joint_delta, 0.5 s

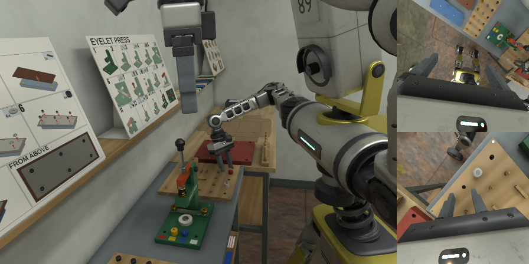R joints 83 100 -101 111 101 -81 -119, 253 -431 893, -18 24 -95, 79 61 1, 38. L joints 161 18 -131 69 -27 109 -143, 376 147 1347, 0 0 -100, 0 -100 0, 110. Torso joints 424. Base. Camera 369 530 1429, -1 -94 -35, -100 4 -8

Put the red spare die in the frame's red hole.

R477493487361570467369500 B500500500
